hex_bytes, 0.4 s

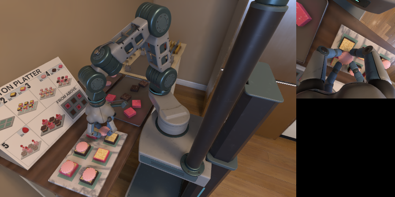R -164 558 428, 1 100 0, -56 1 -83, 40, tips 0 -29 157, 30 0 157, 0 30 157, -30 0 157. Base. Camera 645, 3 66 75, 100 -5 0

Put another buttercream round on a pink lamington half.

9F5AEF82F8127F37ABD89800800800800800800800800800800800800800800800
